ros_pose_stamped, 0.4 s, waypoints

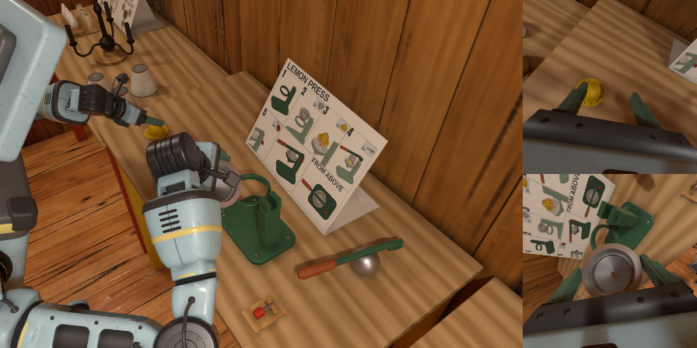R 529 -139 246, 49 26 -83, -52 -68 -52, 103. L 509 346 96, 71 18 -68, 31 -95 7, 76. Base. Camera 301 -733 927, 33 61 -72, 87 -49 0
right_pose: {position: {x: 0.5288, y: -0.1387, z: 0.2463}, orientation: {x: -0.897, y: 0.334, z: -0.192, w: 0.218}}
right_gripper: {position: 0.1030}
left_pose: {position: {x: 0.5091, y: 0.3462, z: 0.0957}, orientation: {x: -0.903, y: -0.160, z: -0.397, w: 0.029}}
left_gripper: {position: 0.0758}
base: {forward: 0.0000, left: 0.0000, turn_left: 0.000}

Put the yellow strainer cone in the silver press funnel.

right_pose: {position: {x: 0.5335, y: -0.1351, z: 0.2399}, orientation: {x: -0.923, y: 0.245, z: -0.269, w: 0.124}}
right_gripper: {position: 0.0930}
left_pose: {position: {x: 0.5064, y: 0.3749, z: 0.0757}, orientation: {x: -0.897, y: -0.156, z: -0.408, w: 0.068}}
left_gripper: {position: 0.0728}
base: {forward: 0.0000, left: -0.0002, turn_left: 0.000}
